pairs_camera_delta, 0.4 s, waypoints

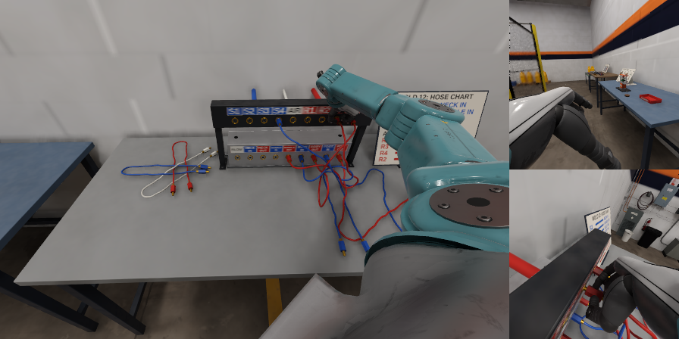R 304 -170 791, -9 45 89, 100 4 9, 3, tips 13 35 106, 18 60 109, 6 45 63. L -588 380 154, -30 9 95, 95 8 29, 72, tips 15 12 123, 16 -106 124, 6 -44 74. Base. Head -42 42. Camera 1450, 0 -74 -67

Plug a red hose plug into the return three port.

R: position x=-5 y=-6 z=+6 rotation rx=+2.2 ry=-0.6 rz=-0.4 grip=-3 thumb thumb_x=+8 thumb_y=+22 thumb_z=-15 index index_x=+5 index_y=-24 index_z=-17 middle middle_x=+0 middle_y=+0 middle_z=+0 | L: position x=-1 y=-1 z=+2 rotation rx=-0.2 ry=+0.0 rz=+0.0 thumb thumb_x=+0 thumb_y=+0 thumb_z=+0 index index_x=+0 index_y=+0 index_z=+0 middle middle_x=+0 middle_y=+0 middle_z=+0 | base forward=+0 left=+0 turn_left=+0.0 | head pan=+0.1 tilt=+0.0
